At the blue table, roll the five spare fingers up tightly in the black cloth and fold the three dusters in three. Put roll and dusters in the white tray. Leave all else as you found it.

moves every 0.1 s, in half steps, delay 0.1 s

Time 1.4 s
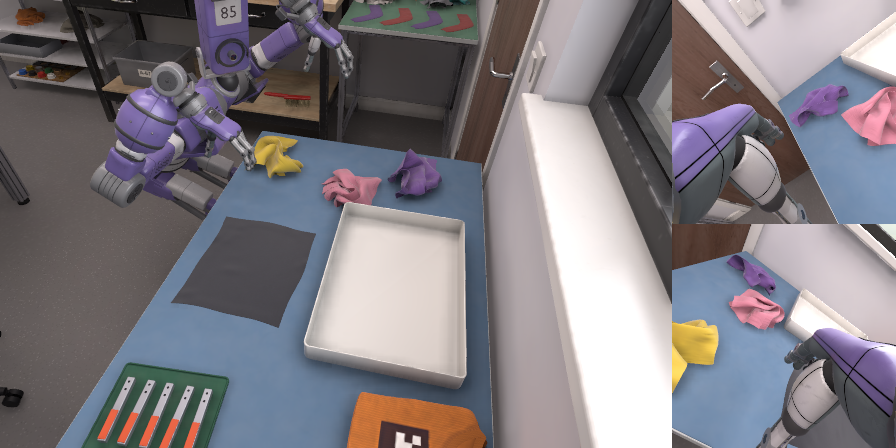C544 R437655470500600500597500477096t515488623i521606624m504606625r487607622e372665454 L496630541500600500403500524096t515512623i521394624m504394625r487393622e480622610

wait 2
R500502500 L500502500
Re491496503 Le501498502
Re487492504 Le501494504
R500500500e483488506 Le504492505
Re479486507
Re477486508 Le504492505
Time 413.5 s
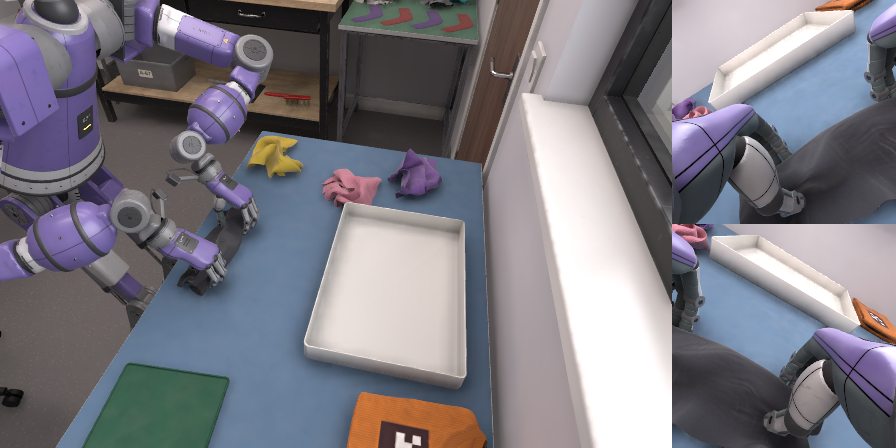C544 R434686403506599510597497476029t517517625i520562626m504560626r487558622e339649373 L443686440500599489403503524038t516487624i521433626m504434625r487437622e449614515

hold
Lt501478496
hold
hold
hold
Lt501478497
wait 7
L500500500
R500500500 L500498500
R500496500 L500496500
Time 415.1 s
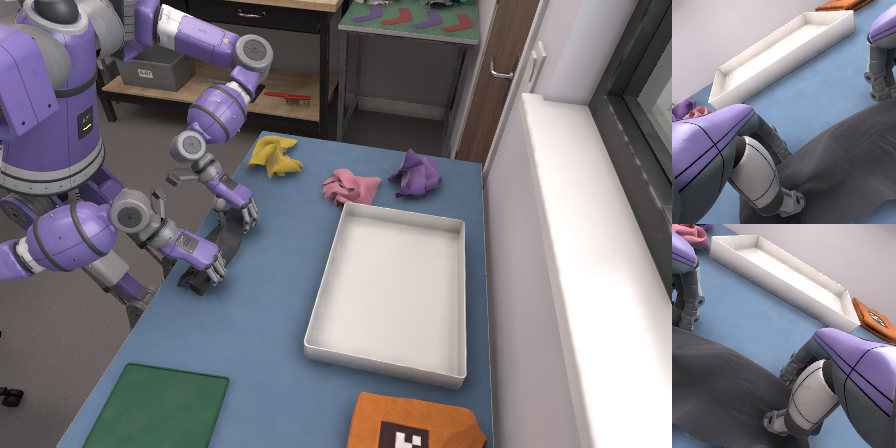C544 R434686403506599510597497476029t517517625i520562626m504560625r487558622e339649373 L443686440500599489403503524038t516487624i521433626m504434625r487437622e449614515

R500492500 L500492500t500483498i500511497m500505499r500502499
R499490498 L502488499t500487499i500508498m500504499
R499488498 L502486499t500487499r500501500
R500488500r501497499 L502484499
R501490497m500495499 L502484499
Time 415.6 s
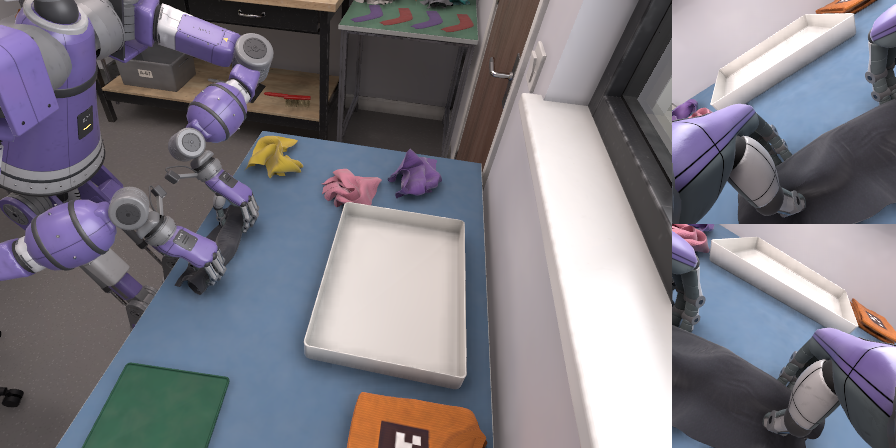C544 R434683403506599510597497476023t517520624i520558625m504558624r487556621e339648373 L443684440501599489403503524039t515488625i521433626m504435625r487437621e449613516

R503490497i500493498m500495499 L504486499t500486498i500508498
R502488499 L502486499t500484498i500509498m500505499r500502499
R502488499t500513497i500492498m500495499 L502486499t500482498i499510498
R502488499t500511497i500493498m500495498 L502486499t501480497i499511497m500506498
R504486499t500510497i500493498m500495498 L502486499t501478497i499513497
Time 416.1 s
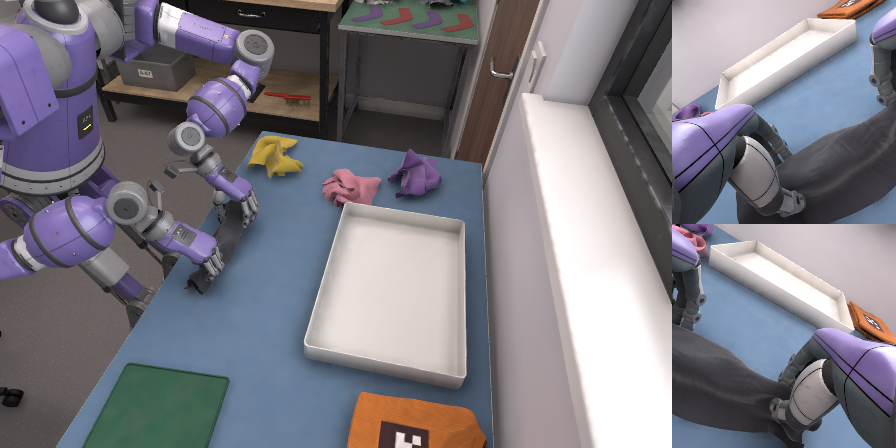C544 R434680403506599510597497475004t517534622i520552624m504554624r488555621e341648372 L444680440501599489403503524039t515487625i521433626m504434626r487437622e450611516

R504486499m500495499 L502486499t501476496i500514496m500507497e503486497
R504486499i500493498m500495499 L502486499
R502486499t500511497i499492497m500494498 L502486499
R502488499t500512497 L502488499m501507498
R504488499i499491497m501494498 L504488499
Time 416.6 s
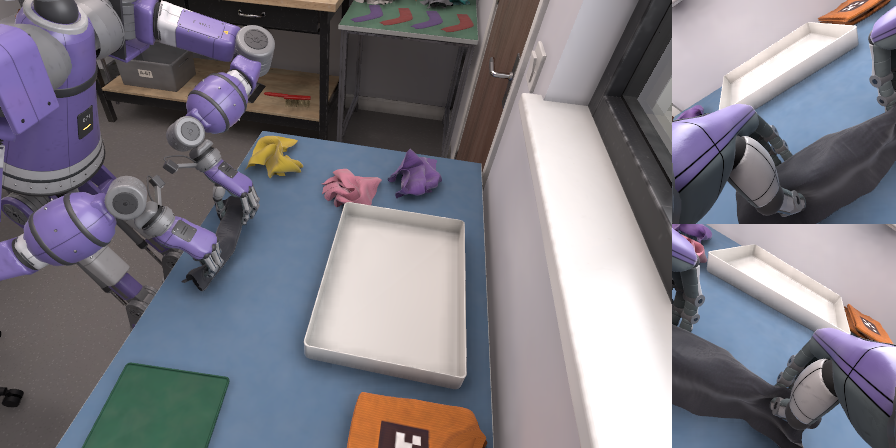C544 R435677403506599510597497475002t517534622i521551624m504552625r488555621e342648371 L444677439501599489403503524038t516487625i521434626m503435625r487437621e450608516

R502492499t500513496 L503492501
R502496499i500490497m501493498 L501496502
R500498500t500514496 L500498500
Ri499490496m500493497
Rt500516495i499490496
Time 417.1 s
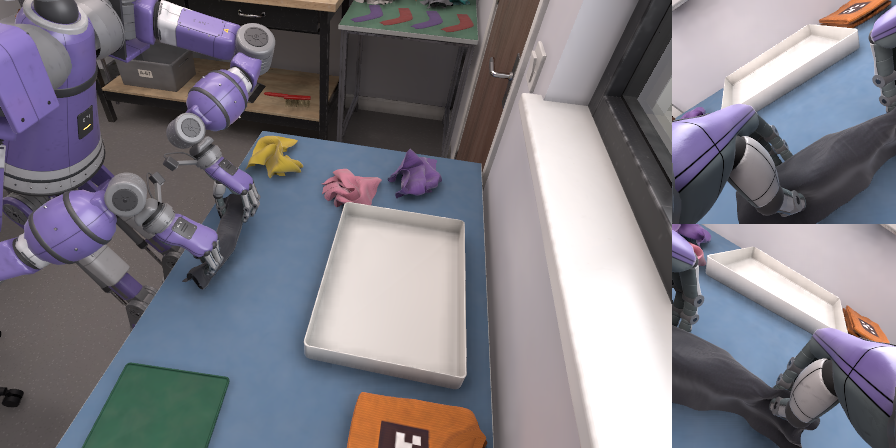C544 R436675403506599510597497475001t516534623i521549625m504550626r488555621e343648371 L445675439501599489403503524038t516487625i522434626m504435626r487437621e451607517

hold
Rm501493497
Ri498490496
Rt500517495
hold
